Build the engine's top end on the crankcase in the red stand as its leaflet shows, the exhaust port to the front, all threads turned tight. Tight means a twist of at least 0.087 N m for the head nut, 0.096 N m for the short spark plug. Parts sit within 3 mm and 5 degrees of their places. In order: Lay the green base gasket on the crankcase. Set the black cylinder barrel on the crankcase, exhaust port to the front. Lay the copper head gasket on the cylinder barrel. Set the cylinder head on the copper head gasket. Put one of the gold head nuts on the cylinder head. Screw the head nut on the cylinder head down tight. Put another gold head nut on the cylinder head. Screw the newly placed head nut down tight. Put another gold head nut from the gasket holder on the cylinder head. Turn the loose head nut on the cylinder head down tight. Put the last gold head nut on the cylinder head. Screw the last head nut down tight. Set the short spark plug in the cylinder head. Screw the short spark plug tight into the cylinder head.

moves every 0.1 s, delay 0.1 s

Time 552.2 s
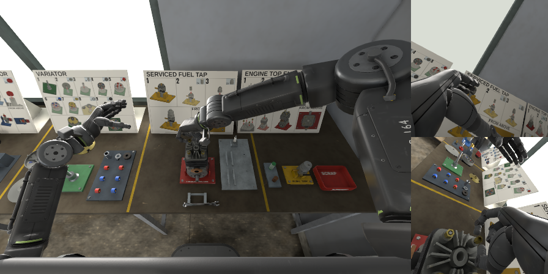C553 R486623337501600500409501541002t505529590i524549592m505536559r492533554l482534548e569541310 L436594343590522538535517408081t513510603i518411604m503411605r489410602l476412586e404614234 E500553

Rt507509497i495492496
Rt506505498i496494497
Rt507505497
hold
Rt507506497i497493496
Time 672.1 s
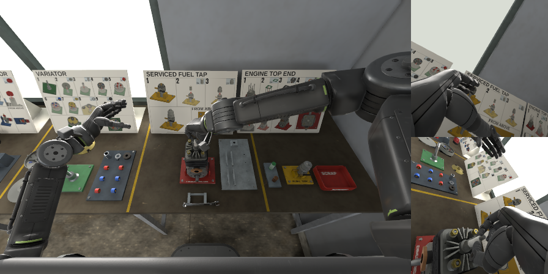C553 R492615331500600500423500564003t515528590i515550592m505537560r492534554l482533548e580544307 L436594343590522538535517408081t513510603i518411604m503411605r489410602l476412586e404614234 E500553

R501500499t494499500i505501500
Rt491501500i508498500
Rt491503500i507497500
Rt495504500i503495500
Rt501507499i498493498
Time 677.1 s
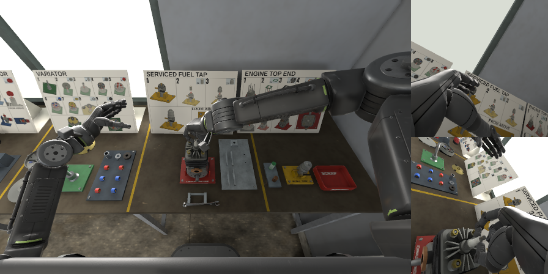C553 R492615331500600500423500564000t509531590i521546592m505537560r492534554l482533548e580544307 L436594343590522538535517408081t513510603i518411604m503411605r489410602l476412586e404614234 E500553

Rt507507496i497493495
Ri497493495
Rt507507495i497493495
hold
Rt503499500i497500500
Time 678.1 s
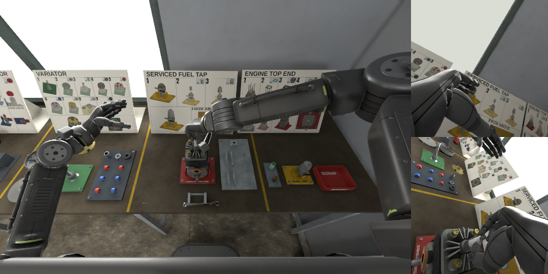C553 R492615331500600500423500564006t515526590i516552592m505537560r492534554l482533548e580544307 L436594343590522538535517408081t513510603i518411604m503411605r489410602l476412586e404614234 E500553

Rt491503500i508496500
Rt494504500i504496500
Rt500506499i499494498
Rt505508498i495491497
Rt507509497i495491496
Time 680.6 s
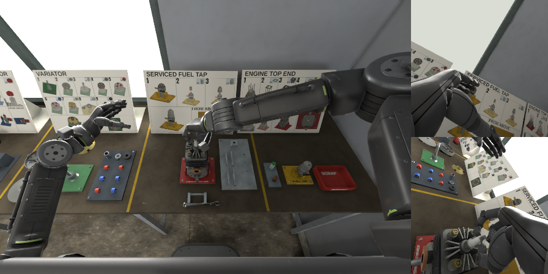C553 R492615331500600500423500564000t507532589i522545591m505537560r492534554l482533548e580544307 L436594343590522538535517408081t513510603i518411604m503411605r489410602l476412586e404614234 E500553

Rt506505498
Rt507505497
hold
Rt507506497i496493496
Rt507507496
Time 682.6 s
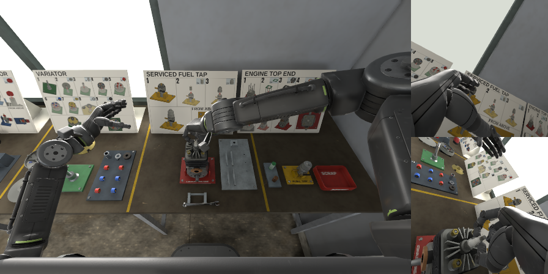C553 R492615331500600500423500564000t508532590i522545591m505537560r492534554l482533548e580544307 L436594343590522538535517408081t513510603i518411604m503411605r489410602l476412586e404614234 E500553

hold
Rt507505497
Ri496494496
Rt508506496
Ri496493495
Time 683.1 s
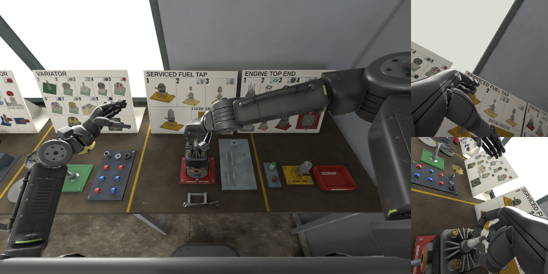C553 R492615331500600500423500564000t510531590i520546592m505537560r492534554l482533548e580544307 L436594343590522538535517408081t513510603i518411604m503411605r489410602l476412586e404614234 E500553

Rt506508496
Rt505508496
Ri501492496
Rt502498500i500502500
Rt502496500i500505500
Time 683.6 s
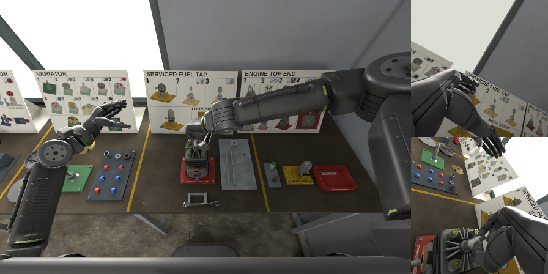C553 R492615331500600500423500564000t514530590i515548592m505537560r492534554l482533548e580544307 L436594343590522538535517408081t513510603i518411604m503411605r489410602l476412586e404614234 E500553

Rt500496500
Rt496498500i503502500
Rt492500500i507499500
Rt490503500i508497500
Rt493504499i505496499
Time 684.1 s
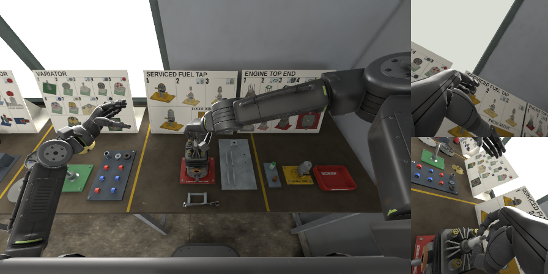C553 R492615331500600500423500564006t512526590i519552593m505537560r492534554l482533548e580544307 L436594343590522538535517408081t513510603i518411604m503411605r489410602l476412586e404614234 E500553

Rt499506499i500494498
Rt505508498i496492497
Rt507509498i495491497
R501500499t507505499
Rt507505498
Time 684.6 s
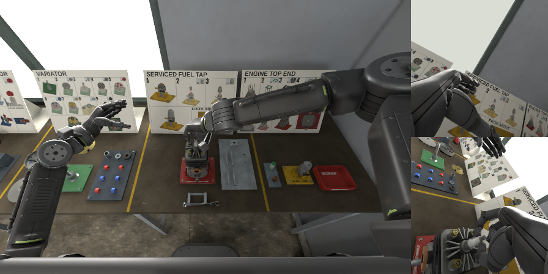C553 R492615331500600500423500564000t507532590i522546592m505537560r492534554l482533548e580544307 L436594343590522538535517408081t513510603i518411604m503411605r489410602l476412586e404614234 E500553

Ri497494496
Rt507506496
Ri496493495
Rt507507496
Ri497493496
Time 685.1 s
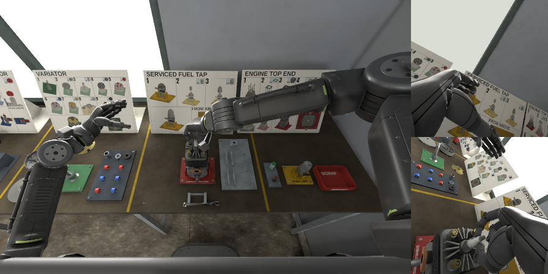C553 R492615331500600500423500564000t511530590i518547592m505537560r492534554l482533548e580544307 L436594343590522538535517408081t513510603i518411604m503411605r489410602l476412586e404614234 E500553

Rt506508496
hold
Rt502499500i500501500
Rt501497500i500504500
Rt500496500i499505500
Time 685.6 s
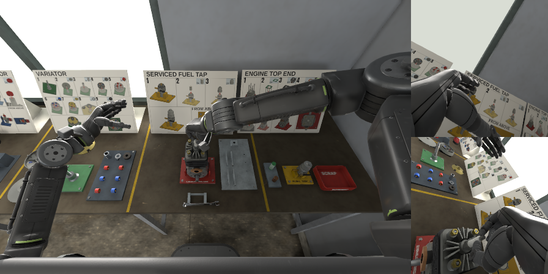C553 R492615331500600500423500564000t515529590i515548592m505537560r492534554l482533548e580544307 L436594343590522538535517408081t513510603i518411604m503411605r489410602l476412586e404614234 E500553

Rt497497499i502503499
Rt494499500i506500500
Rt491502500i509497500
Rt492503500i507496500
Rt496505499i502495499
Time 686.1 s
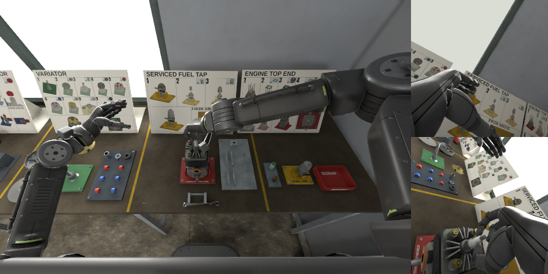C553 R492616331500600500423500564004t508527590i523551592m505537560r492534554l482533548e580544307 L436594343590522538535517408081t513510603i518411604m503411605r489410602l476412586e404614234 E500553

Rt502507499i497493498
Rt506509498i494491497
Rt507506498
Rt507505498
hold
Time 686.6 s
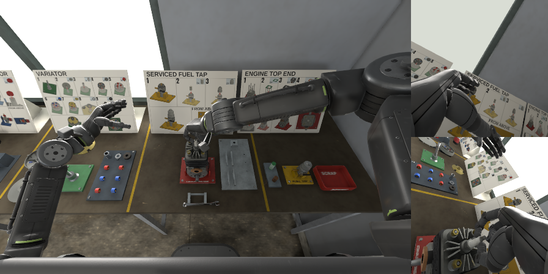C553 R492615331500600500423500564000t508532590i520546593m505537560r492534554l482533548e580544307 L436594343590522538535517408081t513510603i518411604m503411605r489410602l476412586e404614234 E500553

Rt507506497
Ri498493495
Rt506507496i497493495
Rt506507496
Rt507507495
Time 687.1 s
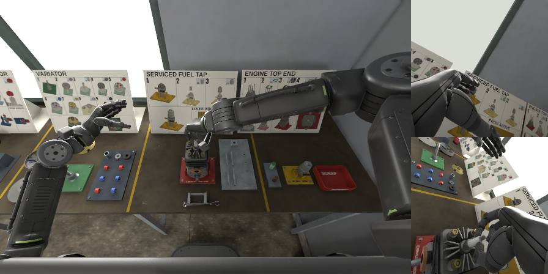C553 R492615331500600500423500564000t511531590i519547593m505537560r492534554l482533548e580544307 L436594343590522538535517408081t513510603i518411604m503411605r489410602l476412586e404614234 E500553

Rt506508496
Rt502499500i499500500
Rt501497500i499503500
Rt501496499i499505499
Rt500497499i501503499
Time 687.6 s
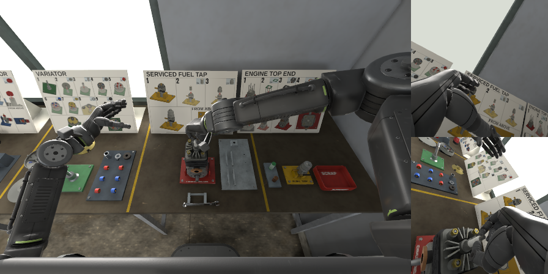C553 R492615331500600500423500564002t515528590i515549593m505537560r492534554l482533548e580544307 L436594343590522538535517408081t513510603i518411604m503411605r489410602l476412586e404614234 E500553

Rt495499500i504501500
Rt491501500i508498500
Rt490503500i508497500
Rt494504500i504496500
Rt500506500i499494499
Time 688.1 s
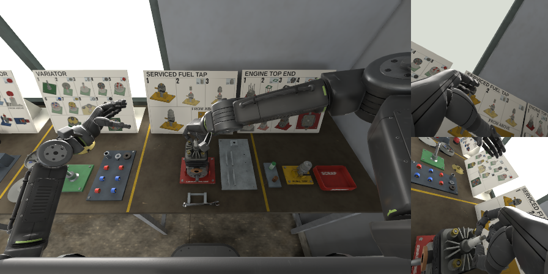C553 R492616331500600500423500564004t507527590i522550592m505537560r492534554l482533548e580544307 L436594343590522538535517408081t513510603i518411604m503411605r489410602l476412586e404614234 E500553

Rt506508498i496491497
Rt507509497i495491496
Rt507505498i496494497
hold
Rt507505497
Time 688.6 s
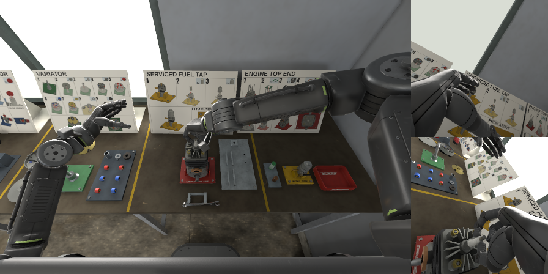C553 R492615331500600500423500564000t507532590i522546592m505537560r492534554l482533548e580544307 L436594343590522538535517408081t513510603i518411604m503411605r489410602l476412586e404614234 E500553

Rt507506497
Rt507507496i497493495
Rt507507496
Ri497493495
Rt506508496
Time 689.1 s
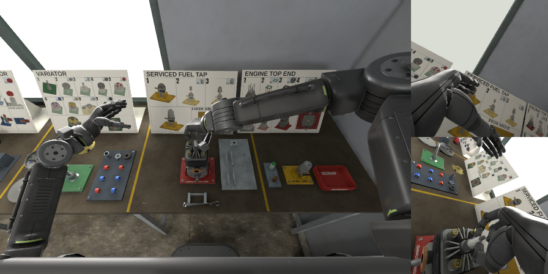C553 R492615331500600500423500564000t511530590i519547592m505537560r492534554l482533548e580544307 L436594343590522538535517408081t513510603i518411604m503411605r489410602l476412586e404614234 E500553

Ri498492496
Rt503498500i498501500
Rt502496499i498504499
hold
Rt497498500i502503500
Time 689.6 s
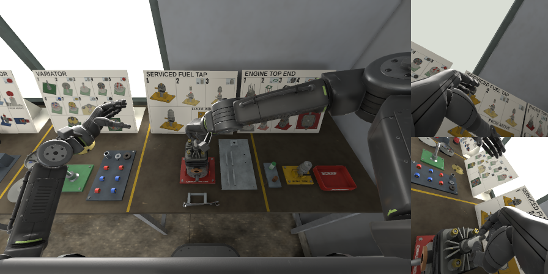C553 R492616331500600500423500564003t515528590i515550592m505537560r492534554l482533548e580544307 L436594343590522538535517408081t513510603i518411604m503411605r489410602l476412586e404614234 E500553

Rt493500500i507500500
Rt490502500i509497500
Rt493503500i506496500
Rt498505499i501495499
Rt504507499i497492498
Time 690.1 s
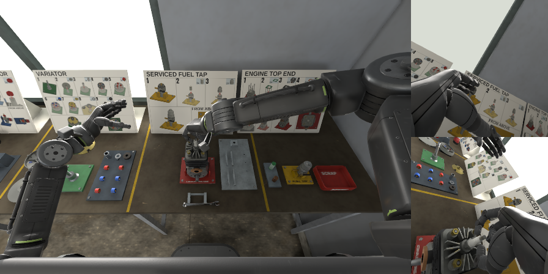C553 R492616331500600500423500564003t506528590i524549592m505537560r492534554l482533548e580544307 L436594343590522538535517408081t513510603i518411604m503411605r489410602l476412586e404614234 E500553

Rt507509498i495491497
Rt507506499
hold
Ri496494496
Rt507506497
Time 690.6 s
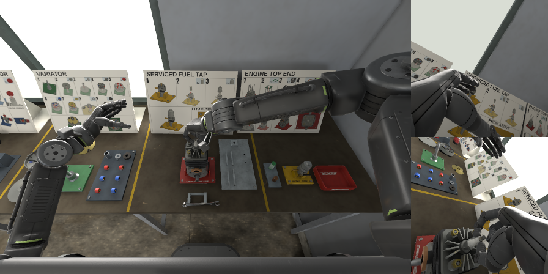C553 R492615331500600500423500564000t508532590i522545592m505537560r492534554l482533548e580544307 L436594343590522538535517408081t513510603i518411604m503411605r489410602l476412586e404614234 E500553

Rt507506496
Ri497493495
Rt506507496i497493495
Rt506507496
hold
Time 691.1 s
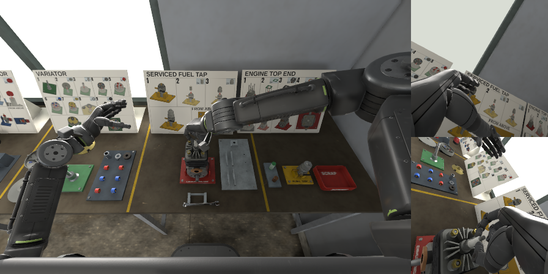C553 R492615331500600500423500564000t512530590i519547593m505537560r492534554l482533548e580544307 L436594343590522538535517408081t513510603i518411604m503411605r489410602l476412586e404614234 E500553

Rt501499499i498500499
Rt500497499i499503499
Rt500496500i500505500
Rt498497500i502503500
Rt495499500i505501500
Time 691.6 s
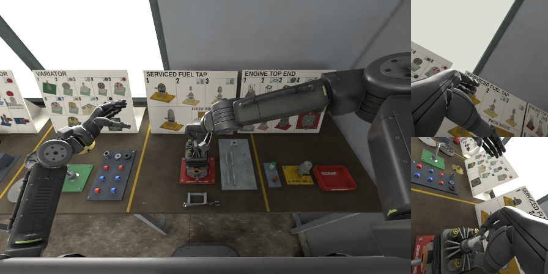C553 R492616331500600500423500564004t514527590i516551592m505537560r492534554l482533548e580544307 L436594343590522538535517408081t513510603i518411604m503411605r489410602l476412586e404614234 E500553

Rt493501500i507498500
Rt493503500i506497500
Rt496504500i502495500
Rt502507499i498493498
Rt506509498i495491497
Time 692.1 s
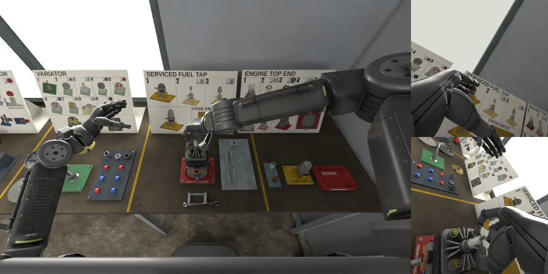C553 R492616331500600500423500564002t505529590i524549592m505537560r492534554l482533548e580544307 L436594343590522538535517408081t513510603i518411604m503411605r489410602l476412586e404614234 E500553

Rt507509497i495491496
Rt506505498i496494497
hold
hold
Rt506505497
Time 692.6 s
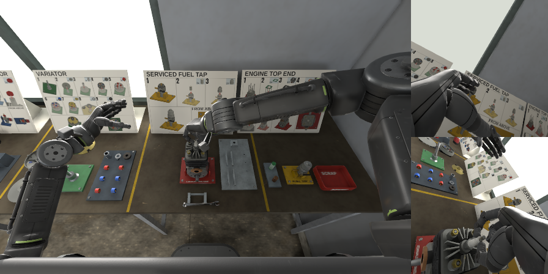C553 R492615331500600500423500564000t508532590i521546592m505537560r492534554l482533548e580544307 L436594343590522538535517408081t513510603i518411604m503411605r489410602l476412586e404614234 E500553

Rt506506497
Rt506506497
hold
hold
hold
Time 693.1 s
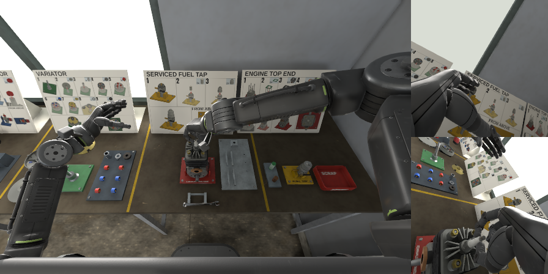C553 R492615331500600500423500564000t509531590i521546592m505537560r492534554l482533548e580544307 L436594343590522538535517408081t513510603i518411604m503411605r489410602l476412586e404614234 E500553

Rt499498499i500502499
Rt498496499i502504499
Rt497497500
Rt497498500i502502500
Rt497500500i502500500
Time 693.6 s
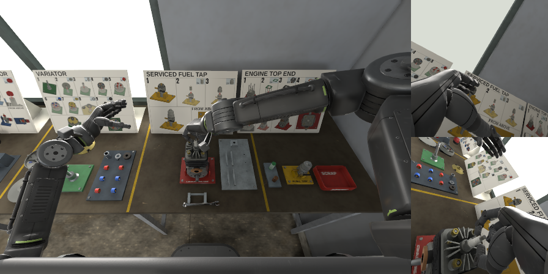C553 R492616331500600500423500564003t507528590i523550591m505537560r492534554l482533548e580544307 L436594343590522538535517408081t513510603i518411604m503411605r489410602l476412586e404614234 E500553

Rt498501500
Rt499502500i500498500
Rt502504500i498496500
Rt506508498i496492498
Rt508509497i495491496
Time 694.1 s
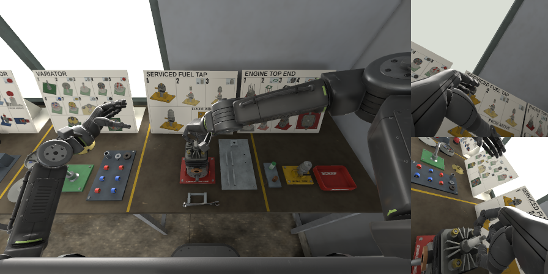C553 R492616331500600500423500564000t506531590i523547591m505537560r492534554l482533548e580544307 L436594343590522538535517408081t513510603i518411604m503411605r489410602l476412586e404614234 E500553

Rt507505499i496493497
Rt506505498
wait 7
Rt499500500i499501500
Rt497497500i501503500
Ri502504500
Rt498498500
Rt498499500i501501500
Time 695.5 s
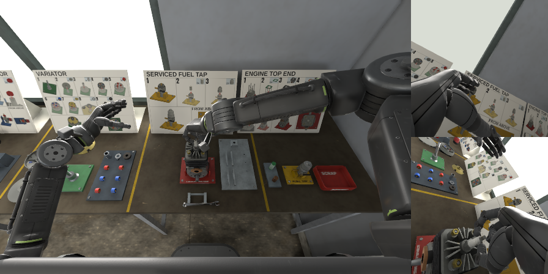C553 R492616331500600500423500564000t506529590i524548592m505537560r492534554l482533548e580544307 L436594343590522538535517408081t513510603i518411604m503411605r489410602l476412586e404614234 E500553

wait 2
Rt502502499i499497499
Rt505506498i497494498
Rt507509497i494491496
Rt507506499
R501499499
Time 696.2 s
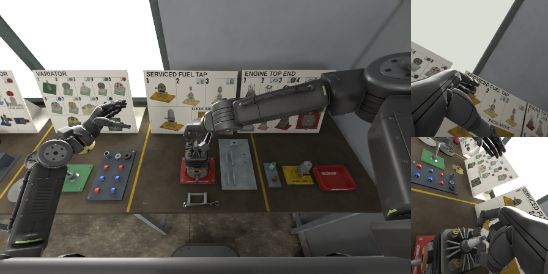C553 R492616331500600500423500564000t507532589i522546591m505537560r492534554l482533548e580544307 L436594343590522538535517408081t513510603i518411604m503411605r489410602l476412586e404614234 E500553

Ri497493497
Ri498493497
hold
Rt505506497
hold
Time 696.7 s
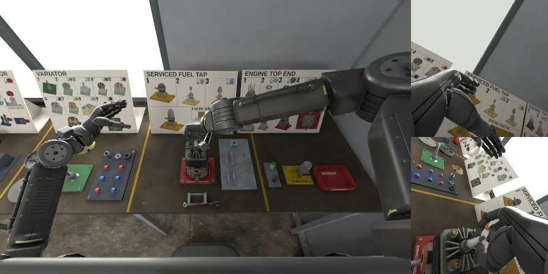C553 R492615331500600500423500564000t510531591i521546593m505537560r492534554l482533548e580544307 L436594343590522538535517408081t513510603i518411604m503411605r489410602l476412586e404614234 E500553

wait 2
Rt503508496i497492495
Rt500505498i499496497
Rt496500499i502500499
Rt495497499i503502499
Rt498496500i502504500
Rt503496500i498505500
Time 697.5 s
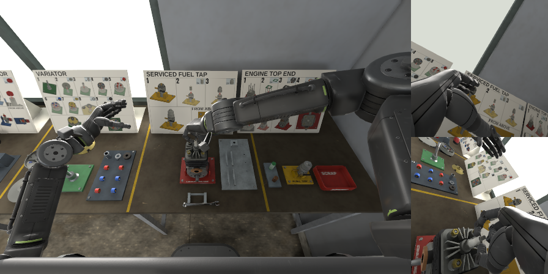C553 R492615331500600500423500564000t506530590i523547592m505537560r492534554l482533548e580544307 L436594343590522538535517408081t513510603i518411604m503411605r489410602l476412586e404614234 E500553

Rt507497500i494504500
Rt508498500i493503500
Rt499500500i501500500
Rt500500501i500501500m500500502r500500501l500500501
Rt502499501i497501500m500500503r500500502
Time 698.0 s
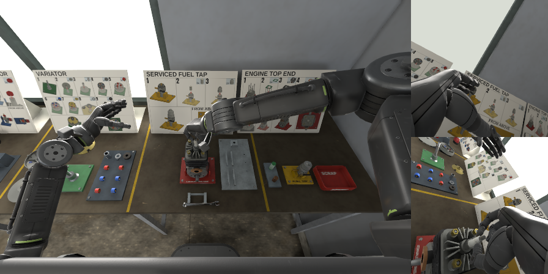C553 R492615331500600500423500564006t511526590i519552592m505537560r492534554l482533548e580544307 L436594343590522538535517408081t513510603i518411604m503411605r489410602l476412586e404614234 E500553

Rl500500502
Rt502493501i497505500l500500501
Rt500493500i498507500
hold
Rt500498499
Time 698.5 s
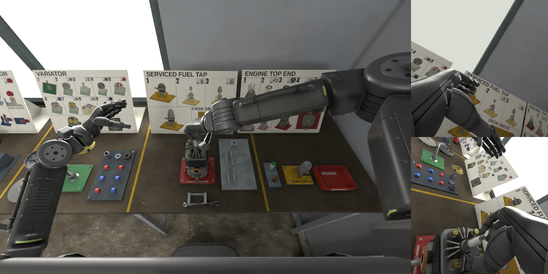C553 R492615331500600500423500564016t514519591i514559592m505537563r492534556l482533550e580544307 L436594343590522538535517408081t513510603i518411604m503411605r489410602l476412586e404614234 E500553

hold
hold
R501501499497500502500
R501503499493500506500
R501505499488500509500
R502506500485500512500e508505497
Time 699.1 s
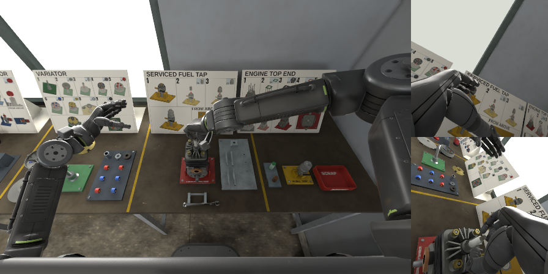C553 R492616331497600496423500564017t514519590i514560592m505537563r492534556l482533550e581545307 L436594343590522538535517408081t513510603i518411604m503411605r489410602l476412586e404614234 E500553

R502507500483500514500
R502507501483500515500
R502507501483500516500
R502507501483501515500
R501506501485501514500
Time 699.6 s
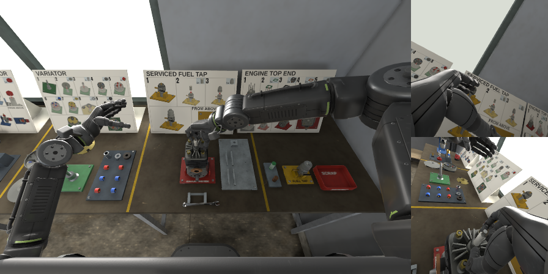C553 R492619330478594472423501563017t514519590i514560592m505537563r492534556l482533550e585549305 L436594343590522538535517408081t513510603i518411604m503411605r489410602l476412586e404614234 E500553

R501505501487501512500
R501505500
R501507499495500505500
R501507498
hold
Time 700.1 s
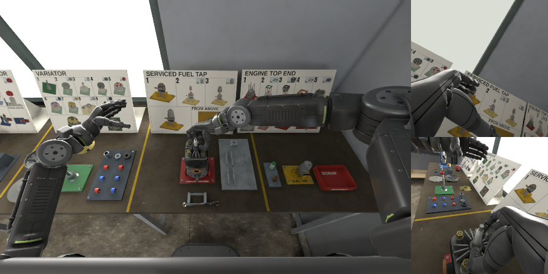C553 R492621330469587462423500564017t514519590i514560592m505537563r492534556l482533550e587557304 L436594343590522538535517408081t513510603i518411604m503411605r489410602l476412586e403614234 E500553

hold
hold
R501500499500506500500e498489502
R501501499500511500500i500500499
R501500498500516500500e497474503
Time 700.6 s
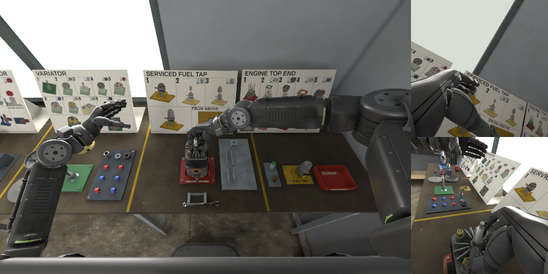C553 R492622331467587462425500566017t514519590i514560592m505537563r492534556l482533550e588559304 L436594343590522538535517408081t513510603i518411604m503411605r489410602l476412586e403614234 E500553

R501500497500517500500e500484500
R501500496500518500500
R500500496500517500500
R500500497501514501500t500499501
hold
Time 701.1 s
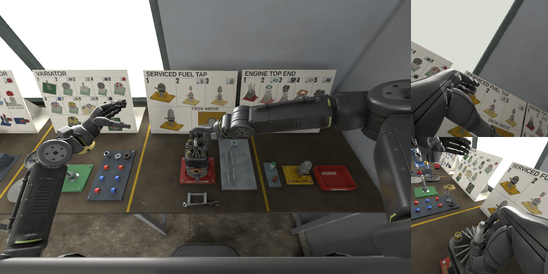C553 R492622330460587470440501580016t514520590i514560591m505537563r492534556l482533550e588554304 L436594343590522538535517408081t513510603i518411604m503411605r489410602l476412586e404614234 E500553

hold
R501500500t500502501i500498501
Rt500504501i500496501
R501500499500500500500t500504500i500495500
Rt500503500i501495500
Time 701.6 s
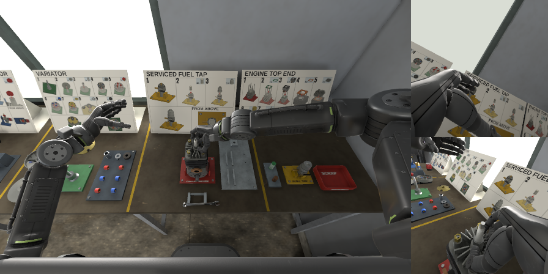C553 R492622330458587473445500584013t515522591i514557592m505537563r492534556l482533550e590558302 L436594343590522538535517408081t513510603i518411604m503411605r489410602l476412586e404614234 E500553

Rt500502500i501495500
R500500499t500502500i501495500
Rt499502500i500495500
Rt500503500i500500499
Rt500503500
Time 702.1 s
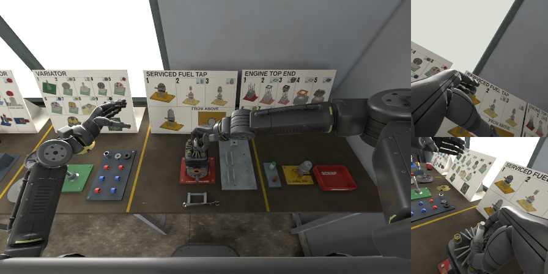C553 R491622330458587472445500584006t515526591i515552592m505537563r492534556l482533550e590558302 L436594343590522538535517408081t513510603i518411604m503411605r489410602l476412586e404614234 E500553

Rt500503498i501494498m500500499r500500499
Rt501512493i503485492m500500497r500500498l500500498
Rt503520488i505478486r500500497
Rt503522486i505478483m500500497l501500498
Ri505477483m500500497r500500498l501501498
Rt503523485r500500498
